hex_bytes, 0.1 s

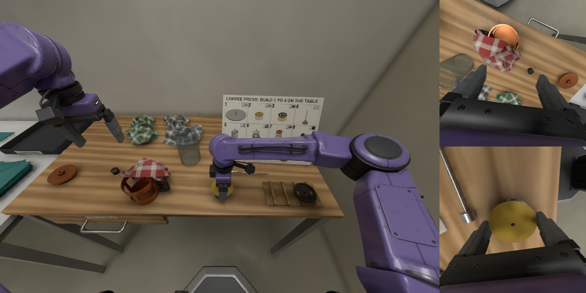R 13 510 294, 0 100 0, -1 0 -100, 86. L -339 281 309, 0 100 0, -98 0 -18, 94. Base. Head 0 45. Camera 1403, 0 71 71, 100 0 0

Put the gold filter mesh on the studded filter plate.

7FD7FE81B8008008001E8800800800800800800000800800800800800
